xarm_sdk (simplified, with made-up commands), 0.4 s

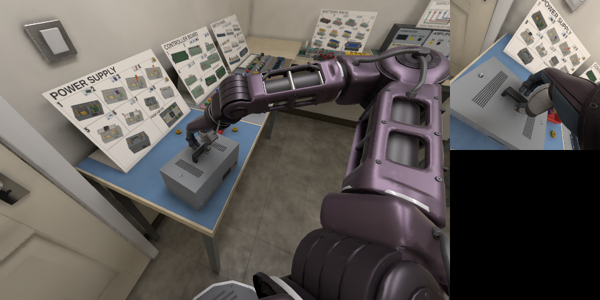R 446 -159 144, 0 1 -100, 90 44 1, 23, tips 13 21 105, 20 57 105, 5 57 105, -9 35 48, -18 35 43. Base. Head -31 46. Camera 120 -44 483, 60 -36 -72, -51 -86 0
arm.set_servo_cartesian([446.0, -159.4, 143.8, 179.7, -0.2, 116.1])
arm.set_gripper_position(245)
arm.move_thumb(12.9, 21.3, 104.6)
arm.move_index(20.3, 57.0, 105.3)
arm.move_middle(4.7, 57.2, 105.5)
arm.move_ring(-8.5, 35.1, 47.7)
arm.move_little(-18.4, 35.2, 43.4)
base.move(0.0, 0.0, 0.0)
head.move(-30.8, 45.7)

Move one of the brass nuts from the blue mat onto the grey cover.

arm.set_servo_cartesian([485.5, -159.3, 162.0, 179.9, -0.1, 109.5])
arm.set_gripper_position(333)
arm.move_thumb(13.1, 16.6, 104.5)
arm.move_index(20.4, 61.4, 105.3)
arm.move_middle(4.5, 62.1, 105.5)
arm.move_ring(-8.5, 33.9, 54.3)
arm.move_little(-17.5, 32.7, 49.1)
base.move(-0.1, 0.1, 0.0)
